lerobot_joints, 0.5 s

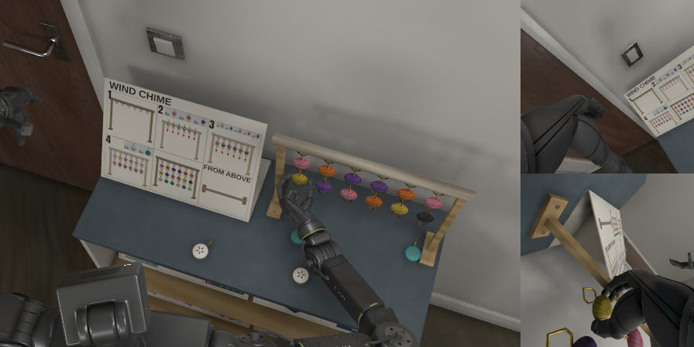R joints 32 64 -65 103 -106 -27 73, 571 -246 938, 99 -8 11, 8 100 -1, 37, tips 12 14 105, 20 64 106, 4 63 105, -8 36 47, -19 35 42. L joints -9 124 33 107 108 -66 36, 478 308 1237, 0 0 -100, -100 0 0, 81, tips 13 10 103, 18 -89 104, 3 -90 105, -11 -90 102, -24 -88 86. Torso joints 722. Base. Camera -169 -264 2455, 44 7 -90, 15 -99 0
{"right_j1.pos": 31.8, "right_j2.pos": 64.2, "right_j3.pos": -64.5, "right_j4.pos": 102.7, "right_j5.pos": -106.5, "right_j6.pos": -27.3, "right_j7.pos": 73.3, "right_grip.pos": 46, "right_thumb_x.pos": 12.3, "right_thumb_y.pos": 14.1, "right_thumb_z.pos": 104.5, "right_index_x.pos": 20.5, "right_index_y.pos": 63.8, "right_index_z.pos": 105.7, "right_middle_x.pos": 4.4, "right_middle_y.pos": 63.4, "right_middle_z.pos": 105.2, "right_ring_x.pos": -8.3, "right_ring_y.pos": 35.9, "right_ring_z.pos": 46.7, "right_little_x.pos": -18.5, "right_little_y.pos": 35.0, "right_little_z.pos": 42.5, "left_j1.pos": -9.4, "left_j2.pos": 124.0, "left_j3.pos": 32.5, "left_j4.pos": 107.3, "left_j5.pos": 107.7, "left_j6.pos": -66.2, "left_j7.pos": 35.7, "left_grip.pos": 100, "left_thumb_x.pos": 12.6, "left_thumb_y.pos": 10.3, "left_thumb_z.pos": 103.3, "left_index_x.pos": 17.7, "left_index_y.pos": -89.0, "left_index_z.pos": 104.3, "left_middle_x.pos": 3.3, "left_middle_y.pos": -89.5, "left_middle_z.pos": 105.2, "left_ring_x.pos": -10.6, "left_ring_y.pos": -90.1, "left_ring_z.pos": 102.1, "left_little_x.pos": -23.7, "left_little_y.pos": -87.9, "left_little_z.pos": 85.7, "t1.pos": 722.3, "forward.pos": 0.0, "left.pos": 0.0, "turn_left.pos": 0.0}

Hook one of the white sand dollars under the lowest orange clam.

{"right_j1.pos": 29.1, "right_j2.pos": 66.3, "right_j3.pos": -63.6, "right_j4.pos": 106.5, "right_j5.pos": -103.2, "right_j6.pos": -27.8, "right_j7.pos": 69.6, "right_grip.pos": 53, "right_thumb_x.pos": 12.4, "right_thumb_y.pos": 11.8, "right_thumb_z.pos": 104.5, "right_index_x.pos": 20.5, "right_index_y.pos": 67.5, "right_index_z.pos": 105.7, "right_middle_x.pos": 4.4, "right_middle_y.pos": 67.1, "right_middle_z.pos": 105.2, "right_ring_x.pos": -8.4, "right_ring_y.pos": 36.0, "right_ring_z.pos": 46.5, "right_little_x.pos": -18.3, "right_little_y.pos": 35.0, "right_little_z.pos": 42.5, "left_j1.pos": -9.3, "left_j2.pos": 124.0, "left_j3.pos": 32.5, "left_j4.pos": 107.3, "left_j5.pos": 107.7, "left_j6.pos": -66.2, "left_j7.pos": 35.7, "left_grip.pos": 100, "left_thumb_x.pos": 12.6, "left_thumb_y.pos": 10.3, "left_thumb_z.pos": 103.3, "left_index_x.pos": 17.7, "left_index_y.pos": -89.0, "left_index_z.pos": 104.3, "left_middle_x.pos": 3.3, "left_middle_y.pos": -89.5, "left_middle_z.pos": 105.2, "left_ring_x.pos": -10.6, "left_ring_y.pos": -90.1, "left_ring_z.pos": 102.1, "left_little_x.pos": -23.7, "left_little_y.pos": -87.9, "left_little_z.pos": 85.7, "t1.pos": 722.3, "forward.pos": -0.1, "left.pos": 0.0, "turn_left.pos": 0.0}
